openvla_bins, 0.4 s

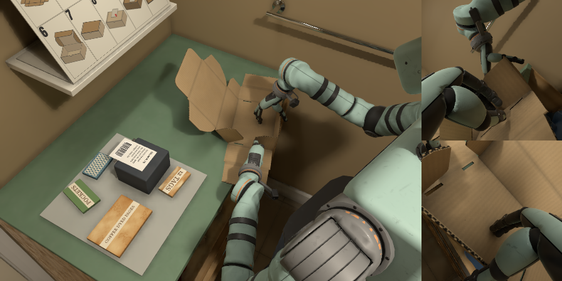R 208 -70 1158, 31 66 68, -92 3 39, 73, tips 12 -4 105, 17 81 106, 4 82 105. L 145 38 1070, 11 -5 99, -16 98 7, 5, tips 13 -31 104, 18 -48 105, 3 -48 106. Base. Camera 1695, 3 -63 -77

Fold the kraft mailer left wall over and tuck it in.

127 134 131 129 127 124 233 128 128 128 128 129 127 128 129 127 110 166 80 164 128 119 17 128 128 128 128 128 128 128 128 128 128 128 128
